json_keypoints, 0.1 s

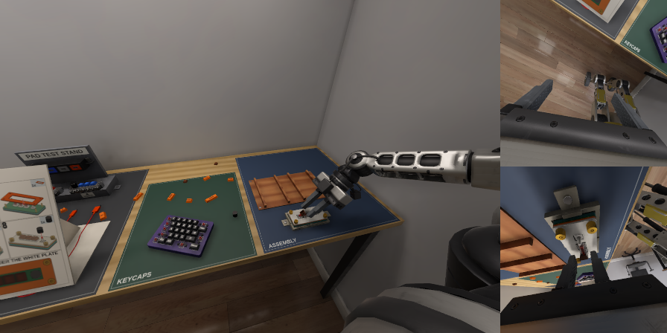R 344 -383 867, 15 62 -77, -97 24 0, 26. L 297 313 1080, 0 0 -100, 0 -100 0, 110. Base. Head -29 36. Camera 117 -42 1301, 71 -39 -58, -48 -88 0
{"right": {"points": [325.7, -458.0, 959.0, 366.8, -388.9, 866.9, 321.7, -377.8, 866.8]}, "left": {"points": [296.7, 312.5, 1200.4, 297.0, 247.6, 1080.4, 296.7, 377.6, 1080.5]}, "base": [0.0, 0.0, 0.000], "head": [-0.499, 0.621]}

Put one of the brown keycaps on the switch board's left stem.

{"right": {"points": [326.4, -454.1, 955.3, 367.7, -385.1, 863.3, 322.6, -373.9, 863.2]}, "base": [0.2, 0.0, 0.000], "head": [-0.498, 0.621]}
